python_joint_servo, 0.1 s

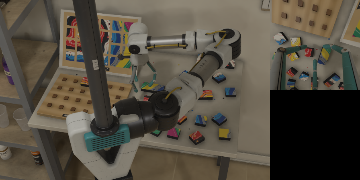R joints 105 60 -106 128 91 -82 113, 485 -240 84, 1 1 -100, 69 -72 0, 68, tips 0 -40 199, 35 20 200, -35 20 200. Torso joints 338. Base. Camera -806 60 1356, 70 -15 -70, -26 -96 -6
arm.servo_j([1.828, 1.054, -1.844, 2.229, 1.590, -1.431, 1.967])
arm.gripper.move(0.068)
arm.move_thumb(0.000, -0.040, 0.199)
arm.move_index(0.035, 0.020, 0.200)
arm.move_middle(-0.035, 0.020, 0.200)
torso.move(0.338)
base.move(0.000, 0.000, 0.000)

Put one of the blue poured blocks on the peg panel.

arm.servo_j([1.841, 1.258, -1.851, 2.330, 1.571, -1.482, 1.952])
arm.move_index(0.036, 0.020, 0.200)
